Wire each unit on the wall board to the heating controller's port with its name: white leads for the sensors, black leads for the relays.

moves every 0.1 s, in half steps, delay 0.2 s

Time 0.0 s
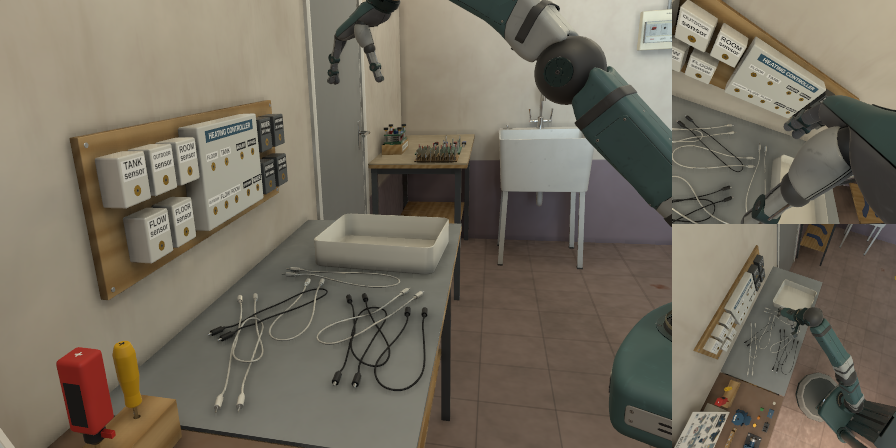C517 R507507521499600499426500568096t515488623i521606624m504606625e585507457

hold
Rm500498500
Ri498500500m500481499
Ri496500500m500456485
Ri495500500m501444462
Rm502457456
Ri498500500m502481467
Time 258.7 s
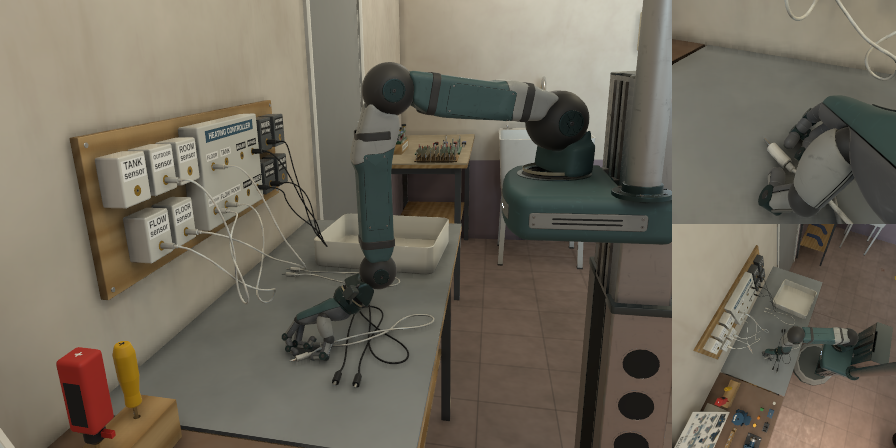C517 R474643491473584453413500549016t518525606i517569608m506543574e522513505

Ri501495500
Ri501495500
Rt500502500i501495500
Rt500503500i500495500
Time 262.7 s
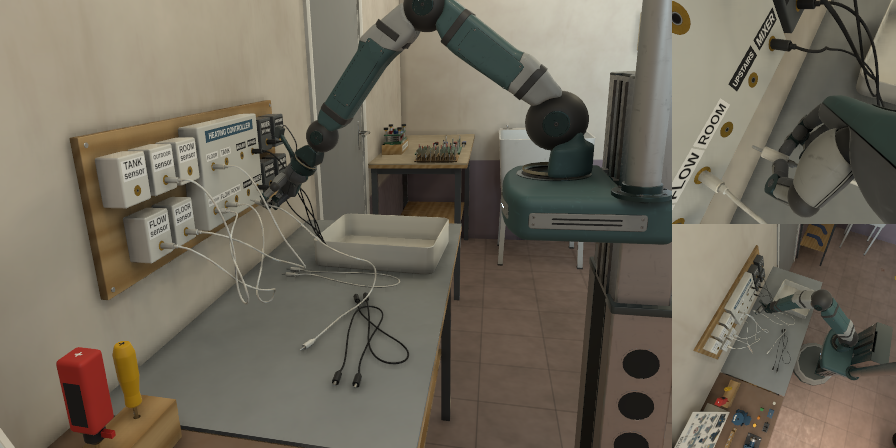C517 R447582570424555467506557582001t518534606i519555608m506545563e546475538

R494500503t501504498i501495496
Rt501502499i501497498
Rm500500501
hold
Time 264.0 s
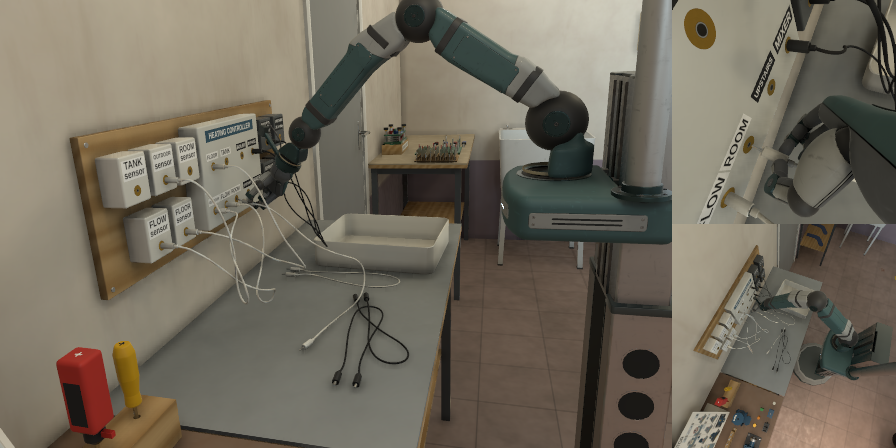C517 R440581572424556468512561578001t518534606i519556608m506544565e542480539

R498492504490512495500
R500490503487516498500
R500490503489516499500
R498494504493506493500
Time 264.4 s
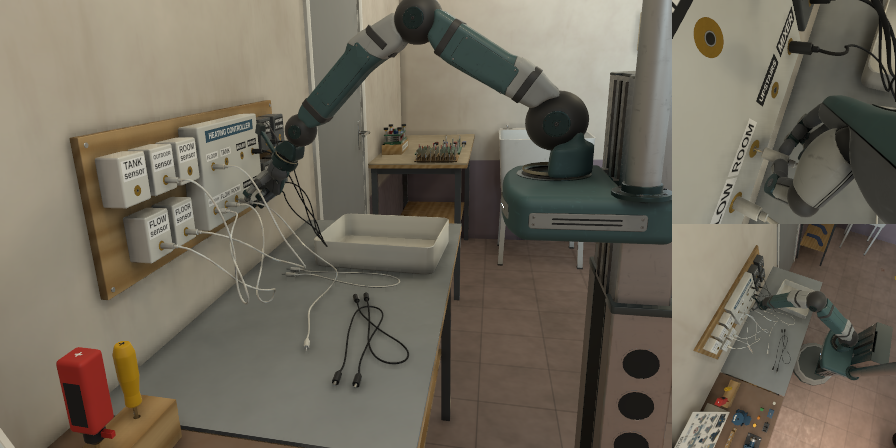C517 R438580573423556469516564575001t518534606i519556608m506544565e541481540

R497498503499494487500t500503499i500495497
R499500501501492489500t501504499i501494497m500500499
Rt501505498i501494496
Rt501504499i501494497m500501498
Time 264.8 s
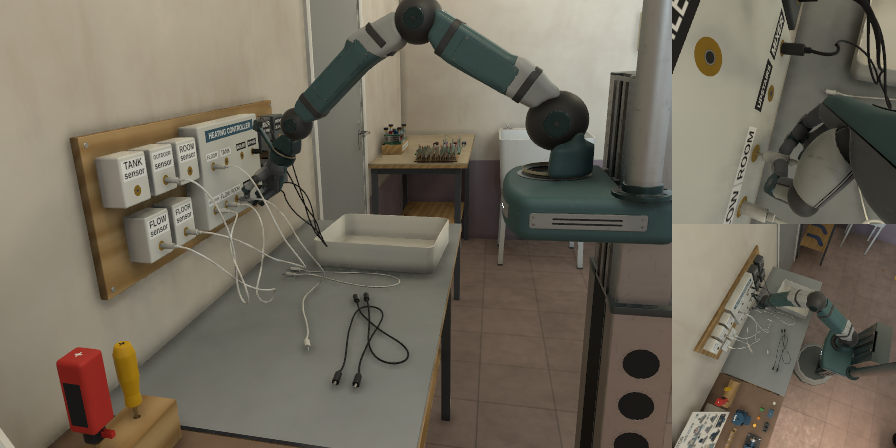C517 R438579573425559469523566571001t518534606i519556608m506544565e541481540

Ri501495497
Rt501503499i501496498
Rm500500501
R499500499t501507497i502492495m500499502
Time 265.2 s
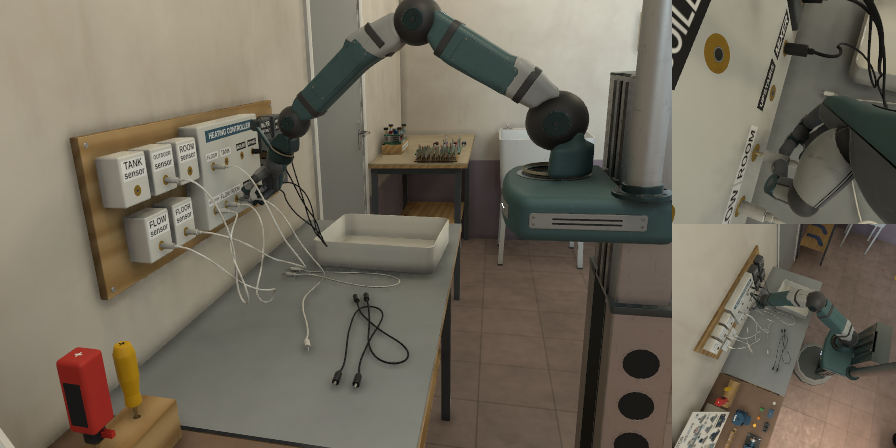C517 R438579573426560468523566572001t518534606i519556608m506545563e541481540

R497500500t501512494i502488492
R493498501t501514493i502486491m500499500
R489496502t502517491i502483488m500501499
R486498502t503520489i503481486
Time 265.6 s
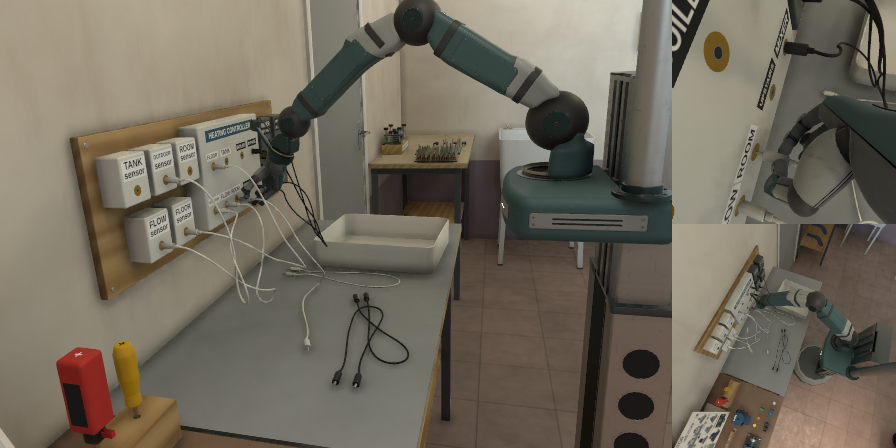C517 R438579573426560468523566571001t518534606i520556608m506544565e541482540

R486498502t503517490i503483488m500501498
R483500502t504520488i504481486m500500499
R480500505t504522486i505479484
R477498505t505524484i506477481
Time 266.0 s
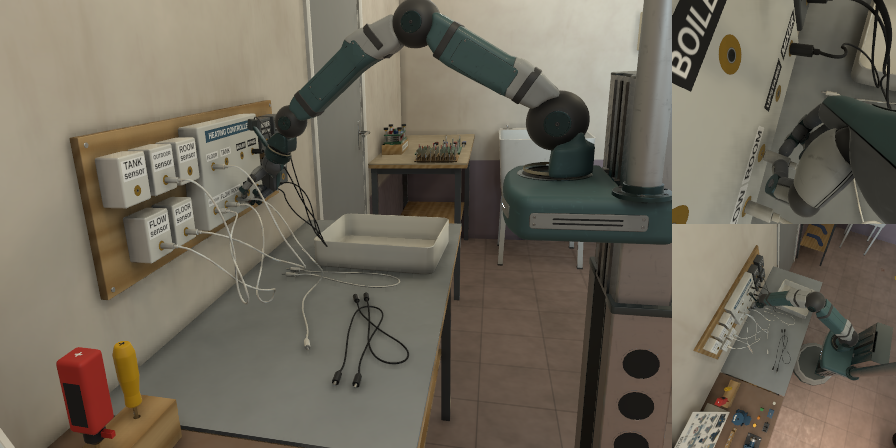C517 R437579574427560468523566571001t517534607i519556608m506545563e540483540

R477498505t505526482i507475479
R480498505
Rt504526482i506475479
hold
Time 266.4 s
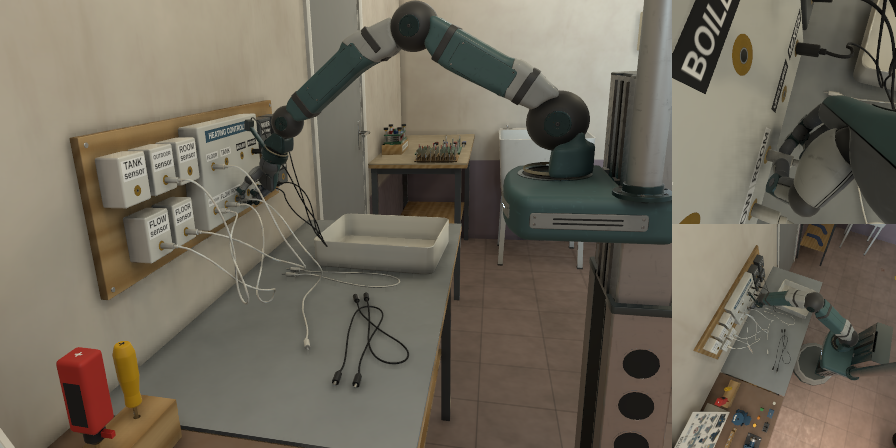C517 R435579574427560468523566571000t517535606i518556608m506545563e539484540

hold
R491498502
R499498499t504520487i505479485
R500498497t501507496i501492495
R501496499t500499500i500501500
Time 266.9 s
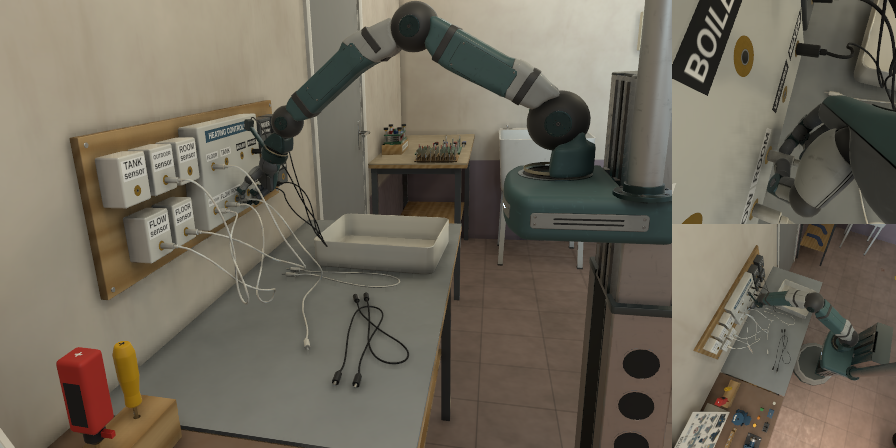C517 R435579574426560468523566571000t516536606i518557609m506545563e539484540

R517484504t500497501i500503500
R538470509500502500500t500495501i500504500
R565464500500504500500t500491501i499509498m500499504
R587468486t501494501i499508499m500499506
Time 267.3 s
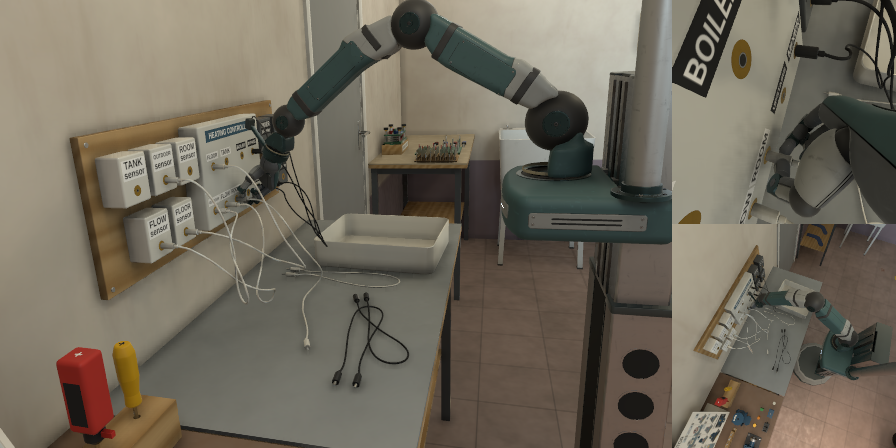C517 R437577575426560469523566572002t516535606i518559609m506545563e542480540

R598476468503494497500t501497500i499505499m500500506
R598486454509482495500m500500506
R583504443516466494500m500500505
R564520434522452491500m500499505
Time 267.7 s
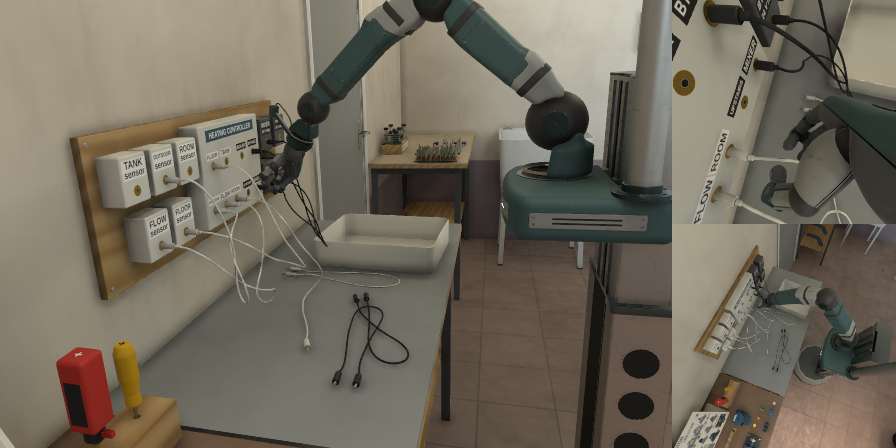C517 R453571572426560469523565572012t517528607i517567608m506544568e552469537

R546528431526444490500
R534530434526442490500
R530530435526444490500
R530530435524444491500
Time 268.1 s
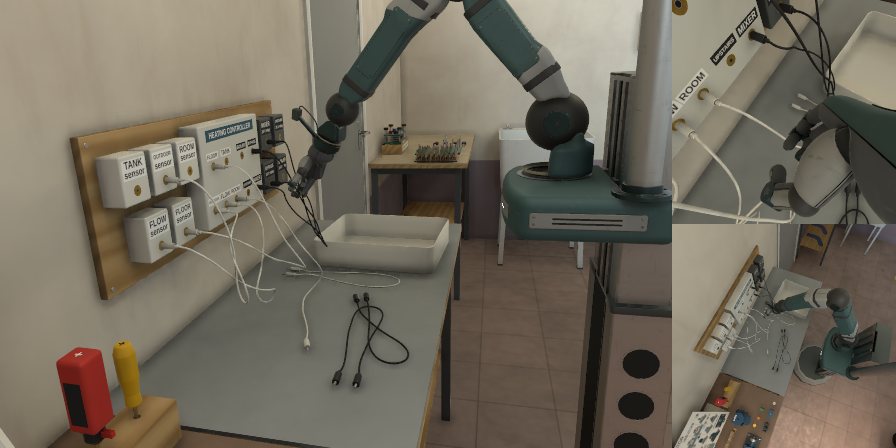C517 R470575556445571457496550587012t517528607i517567608m506543574e560461531

R530530435526444493500
R529530433524444494500
R527530435524444494500
R527530435524442494500
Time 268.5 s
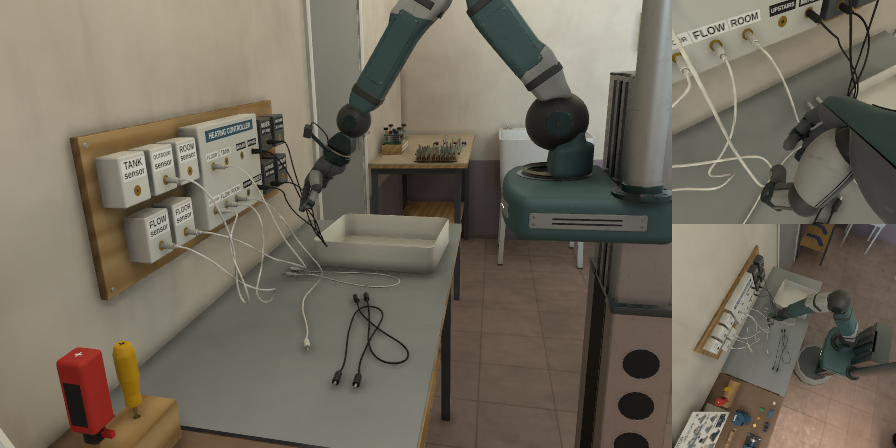C517 R477581544466581453466536587012t517528607i517567608m506543574e560461528

R530528435524444494500
R529528436523444495500
R525524442521448497500
R521522449519456497500
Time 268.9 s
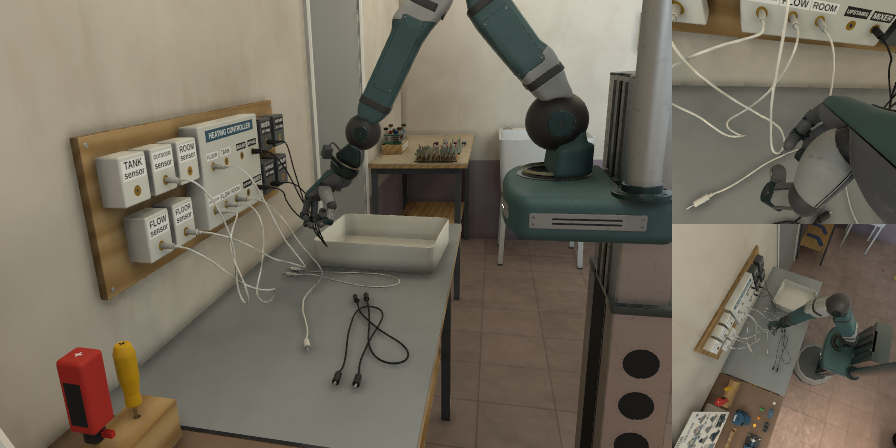C517 R485589530491592461430522568012t517528607i517567608m506543574e558461523

R517516460514466498500
R513510472508478500500
R506506483504488499500
hold
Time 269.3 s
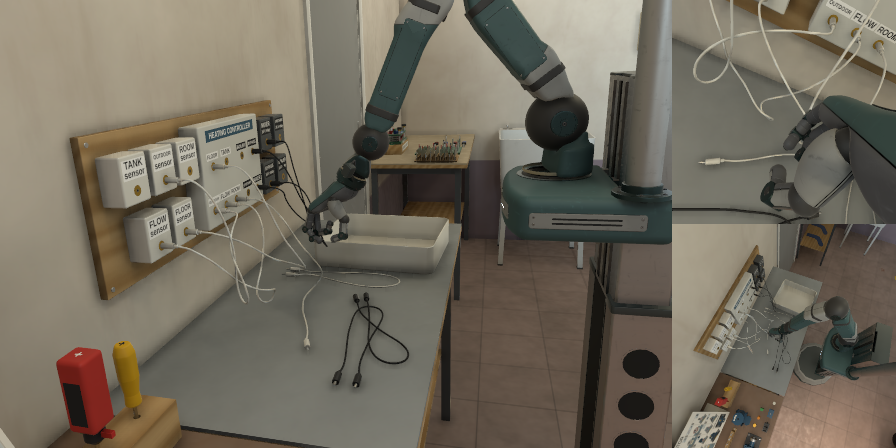C517 R489593521502596472414516548012t517528607i517567608m506543574e557462520

R499500499500500500500
hold
R499504499
R496526493498502504500
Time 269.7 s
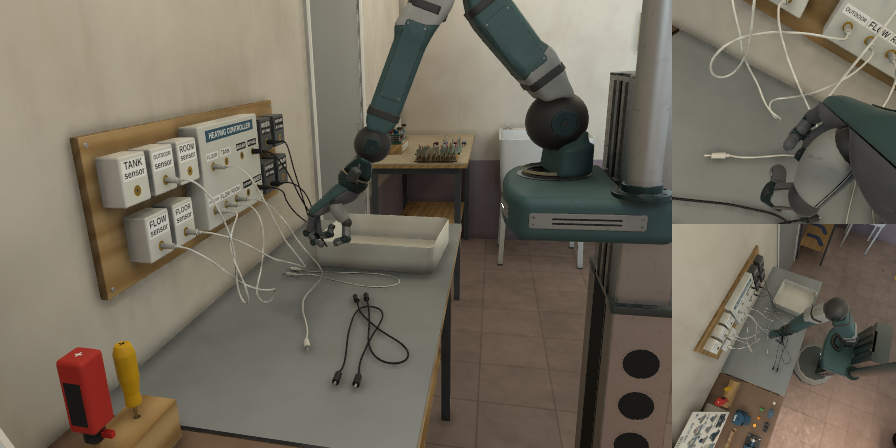C517 R490594520504596474411515543012t517528607i517567608m506543574e557462520

R494552487498502510500
R491578481495504515500
R488596478495504518500
R487598477495504518500
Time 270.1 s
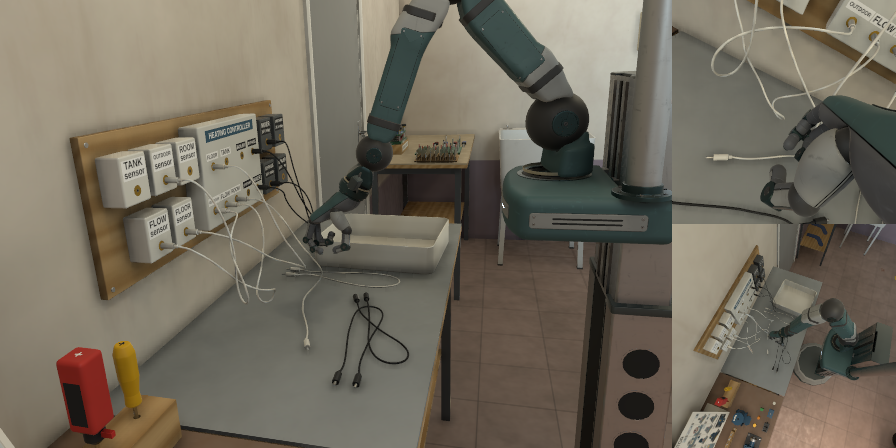C517 R489599518500596473411513544012t517528607i517567608m506543574e552465519

R488590478495504518500
R492570483495502515500
R496548490495502510500
R499522496
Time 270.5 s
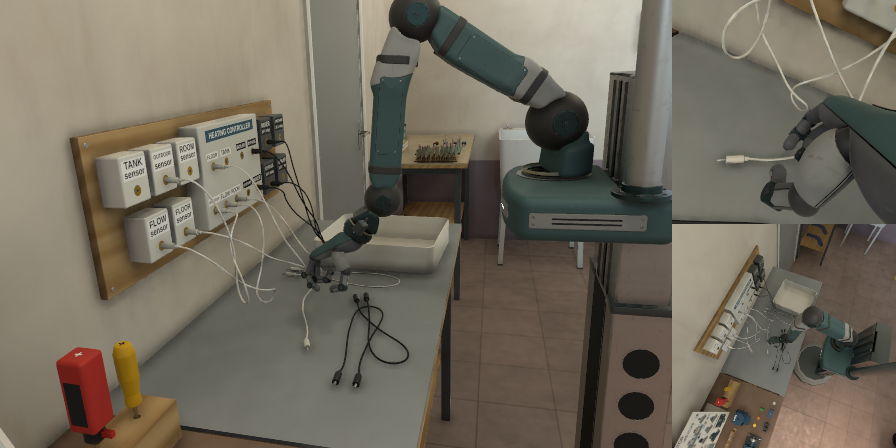C517 R486619513487594469411503546012t517528607i517567608m506543574e535483518

hold
R500500500
hold
R497502500t500499500
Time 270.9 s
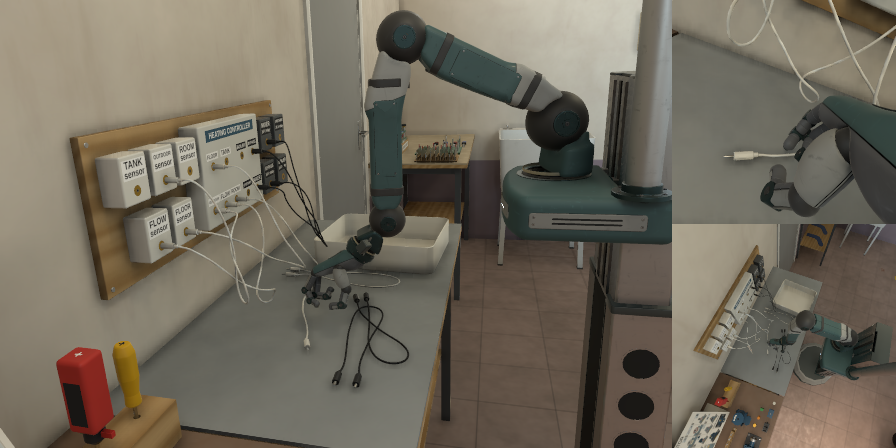C517 R485626512483593468412500547012t517528607i517567608m506543574e530490518

R486516491501496501500
R473532482501494501500t500497500i500502500
R462546473500494500500
R457552471501492499500i500502500
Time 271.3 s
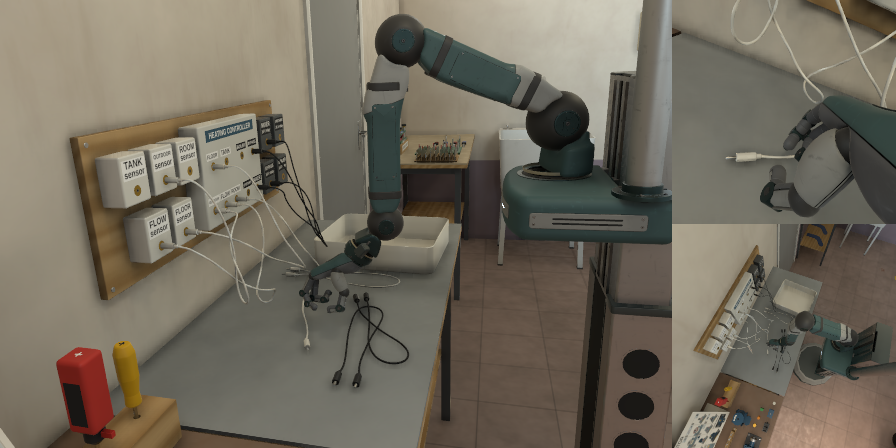C517 R483628510483593468411499545012t517527606i517567608m506543574e529492517

R467548479
R481540488500498500500
R492532494
R499526499
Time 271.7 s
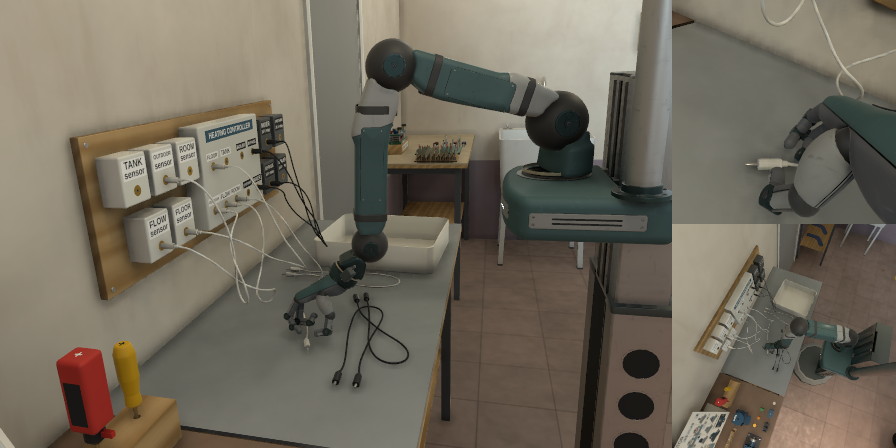C517 R476639505485593468409500541016t517525606i517569608m506543574e525502514

R500514500
R500504500
hold
Rt500505500i500495500
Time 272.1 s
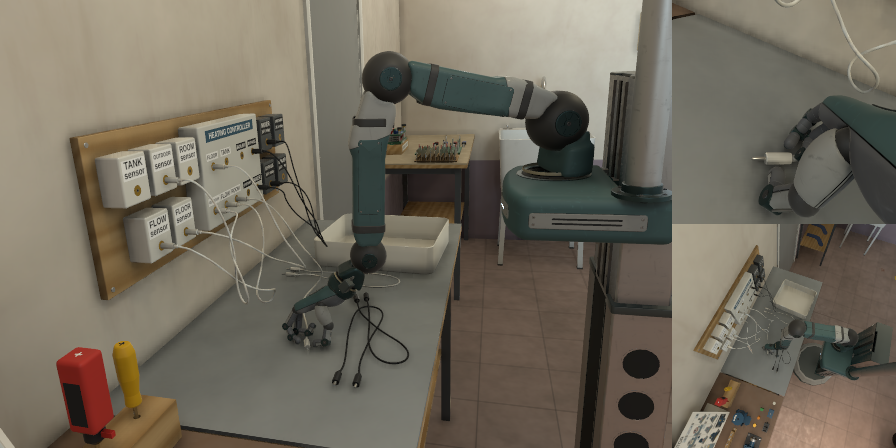C517 R475643504485593467409500541016t517525606i517569608m506543574e523508513

hold
Ri500495500
Ri501495500
Rt500501500i501495500
Rt500501500i501495500
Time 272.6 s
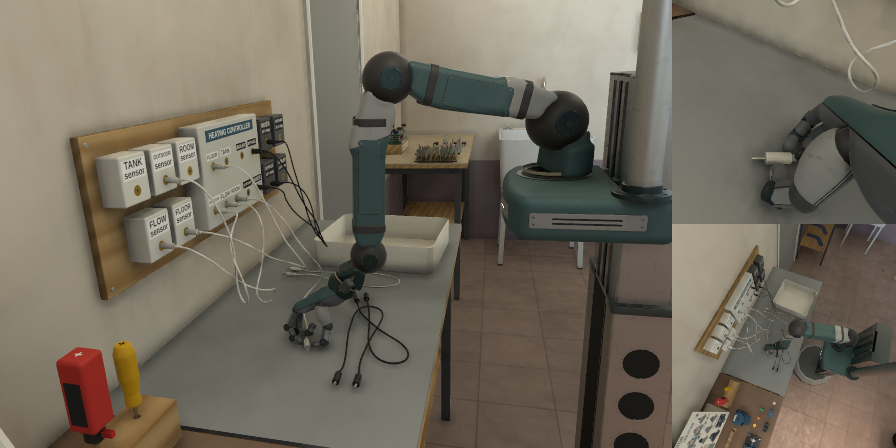C517 R475643504485593467409500541008t517530607i518563608m506543574e523508513

Rt500503500i500495500
Rt500504500i500495500
Rt500504500i500495500
Rt500500499i500498499
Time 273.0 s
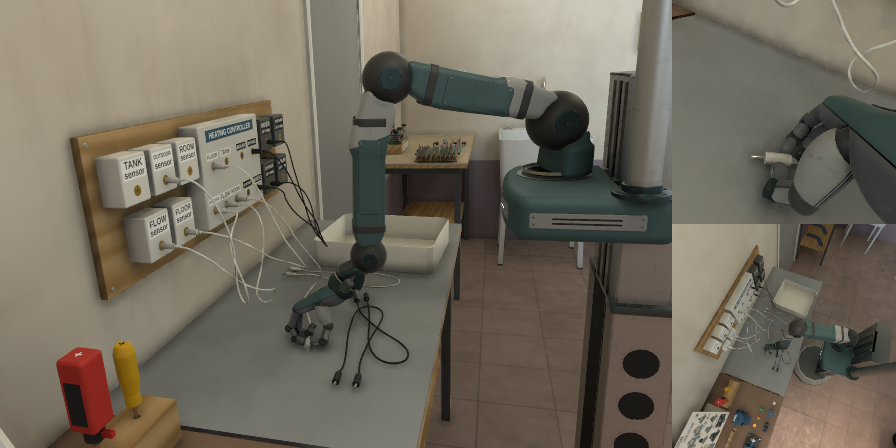C517 R475643504485593467409500541003t517532607i518558608m506543574e523508513

Rt501503497i501496497m500500498
Rt501505496i501494495m500500497
Rt501507496m500500497
Rt500507497i501493497m500500497
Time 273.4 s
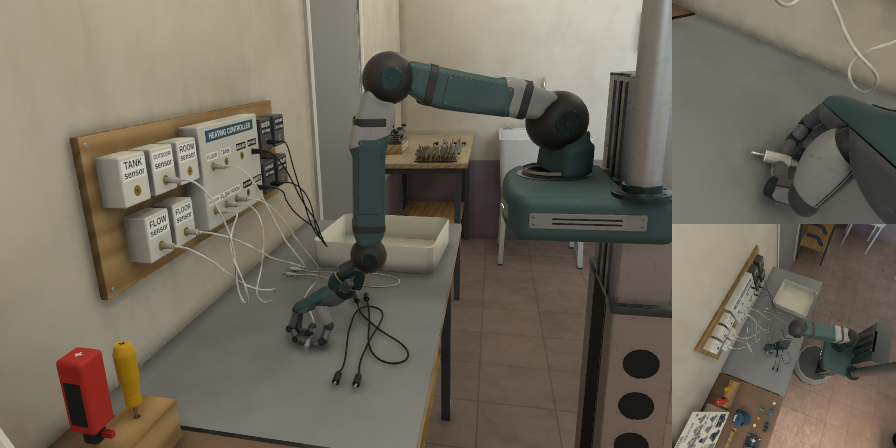C517 R475643504485593467409500541001t518534606i519556607m507543573e523508513

Rt500506498m500500497
Rm500500497
Rt500506497m500500497
hold
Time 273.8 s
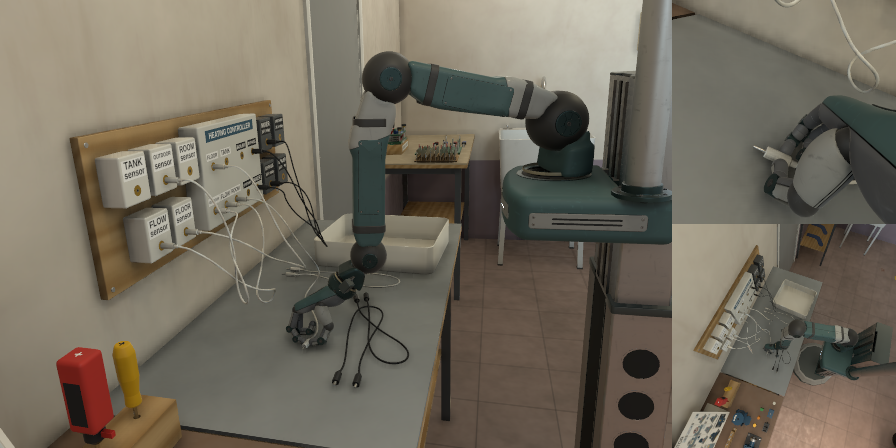C517 R475643504485593467409500541000t518534606i519556607m507543570e523508513

R500496500m500500497
R500488500
R500468500m500500497
R499446501499502499500
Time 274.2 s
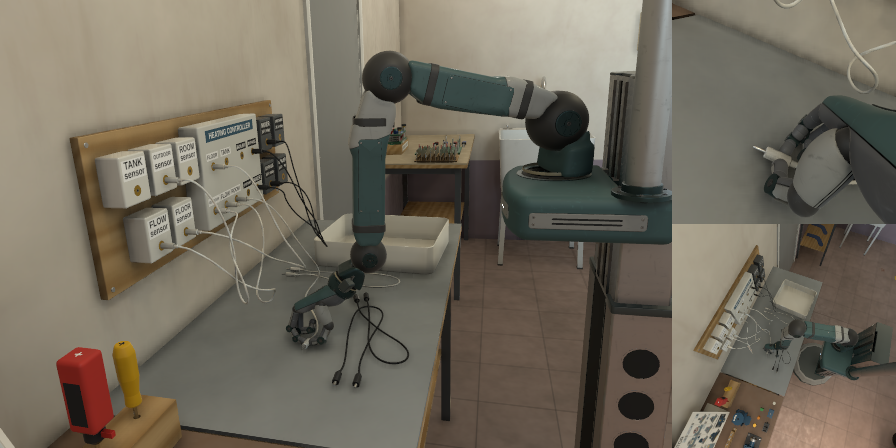C517 R475642504485593467409500541000t518534606i519555608m507543566e523508513

R491424505492512497500
R481410512482524495500m500501499
R472406517472536493500
R467408520466544490500
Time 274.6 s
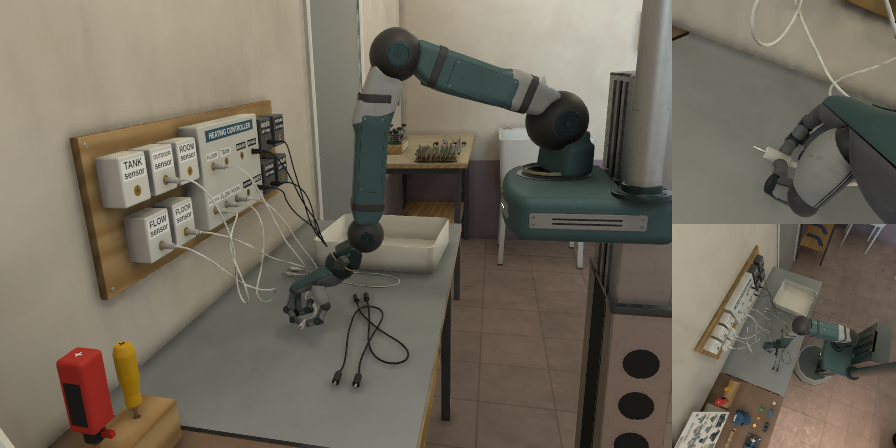C517 R473629505484592464412503547000t518534606i519556608m507543564e526498514

R465410521465548488500
R464410522466548490500
R464410522466548490500
R465408521466550490500
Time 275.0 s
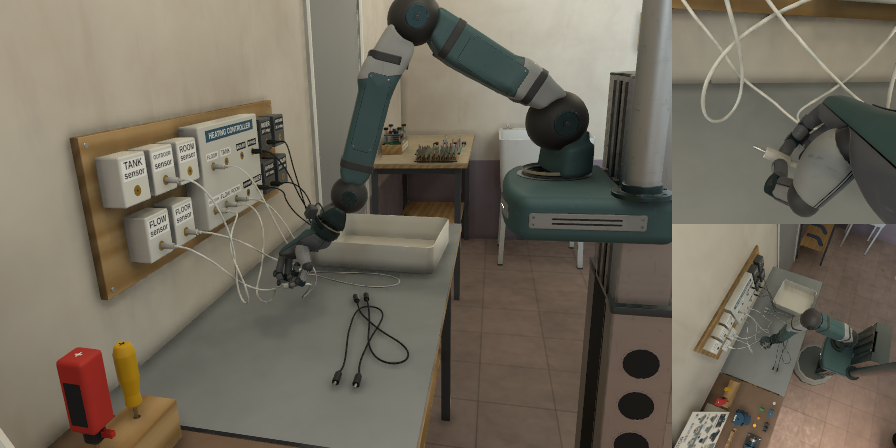C517 R466609509476583449432523570001t518534606i519556608m507544563e536482516

R465408521468550491500
R464408520469550490500
R464408520469550490500
R464406520471552492500
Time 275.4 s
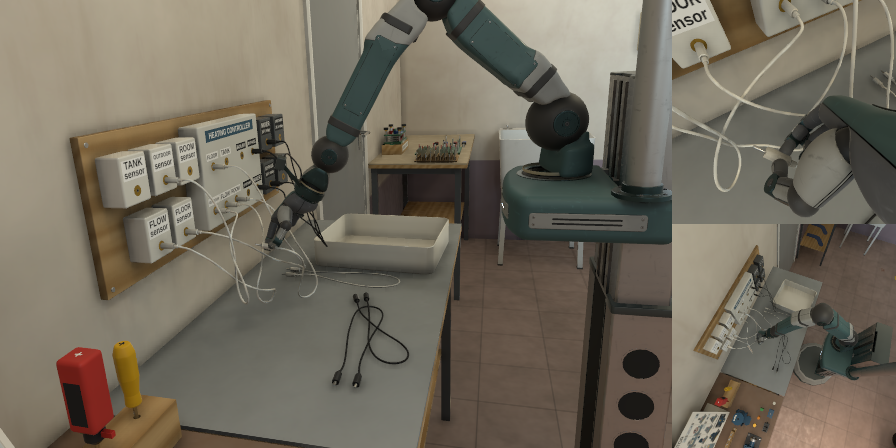C517 R458589513460571442464546581001t518534606i519556608m507544563e545471517

R465406518471552492500
R462406518472552490500
R455410519475550490500
R445422520479544492500
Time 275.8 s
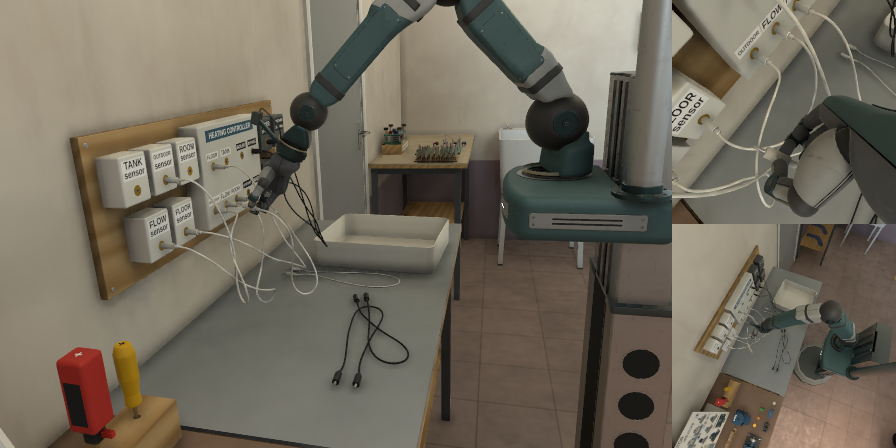C517 R448565517441561447503567574001t518534606i519556608m507544563e553464518

R435452521487528495500
R430482521494514497500
R440500517
R457502512
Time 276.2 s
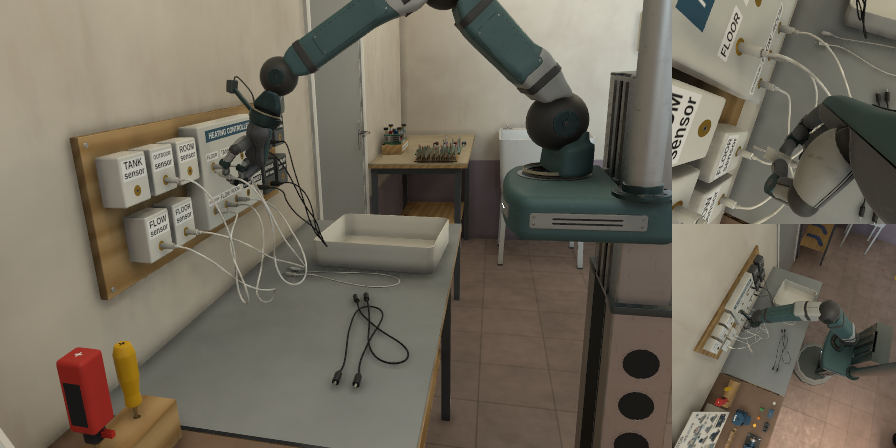C517 R437554522433559455521574564001t518534606i519556608m507544563e550466518

R480500508
hold
hold
hold
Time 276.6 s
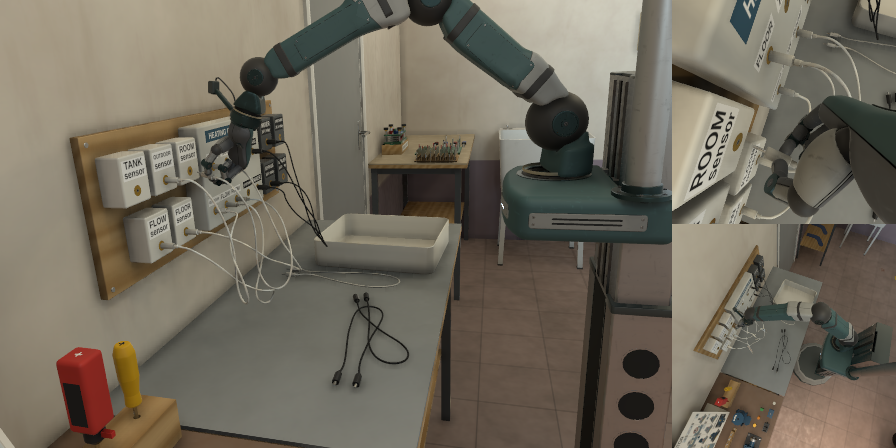C517 R429554524432559456523574564001t518534606i519556608m507544563e543473520

hold
hold
hold
R494498500501496499500
